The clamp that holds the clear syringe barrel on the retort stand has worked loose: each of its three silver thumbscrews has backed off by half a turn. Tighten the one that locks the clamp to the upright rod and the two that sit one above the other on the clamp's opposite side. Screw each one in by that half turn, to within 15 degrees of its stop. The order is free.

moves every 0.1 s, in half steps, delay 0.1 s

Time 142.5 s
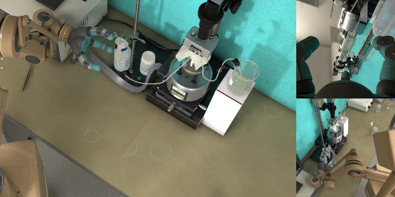C561 R488794454593509464537481591103t500439620i553531620m445532619e429716407

R475496507493476507500m503498500
R483498505497484505500
hold
hold
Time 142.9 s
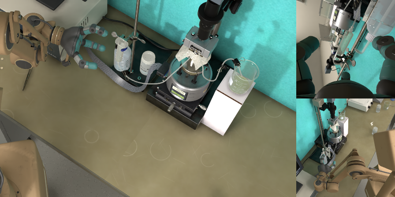C561 R483794455597512477525486596103t500439620i553531620m446531619e426711406

hold
R490480490501494504500t500498500i501501500m499500501
R480462477503486508500t500495500i504503500m496502501
R468446467506480511500t500491500i507504500m493504500
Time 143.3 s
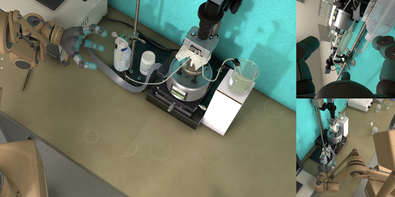C561 R483793454597513479523486596103t500439620i553531620m446531619e425709405

R463440462506476513500t500489500i510505500m491505500
R463442464506476513500t500489500i510506500m490506500
R468448467506480511500t500490500i508505500
R473460476504484509500t500495501i506504500m494504500
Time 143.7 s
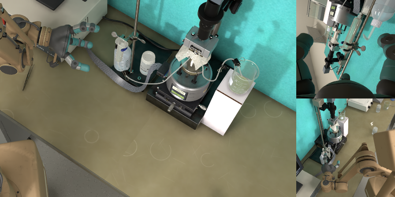C561 R475781447597522495509483598124t500427620i563536620m437536620e421691393

R483472483503488508500t500496500i504502500
R490486492
R497494496
hold
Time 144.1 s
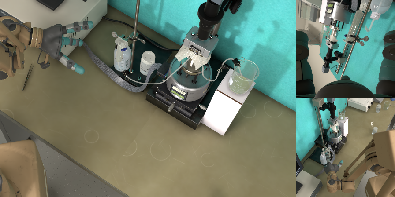C561 R471775444596528504501481598133t500421620i570540620m430540620e419682384

hold
hold
hold
hold
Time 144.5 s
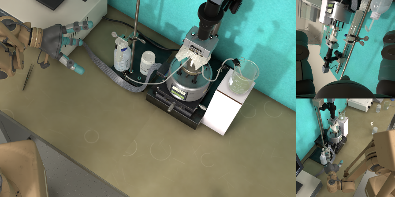C561 R471775444596527504502481598133t500420620i569540620m431540620e419682384

hold
hold
hold
hold
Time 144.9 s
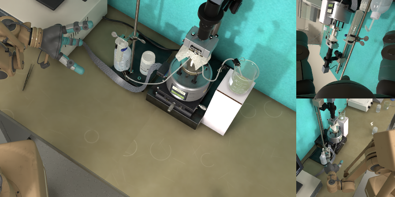C561 R471775444596527504502481598133t500420620i569540620m431540620e419682384

hold
hold
hold
hold
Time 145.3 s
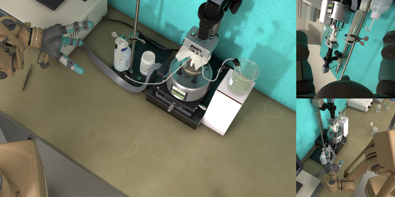C561 R471775444596527504502481598133t500420620i569540620m431540620e419682384

done
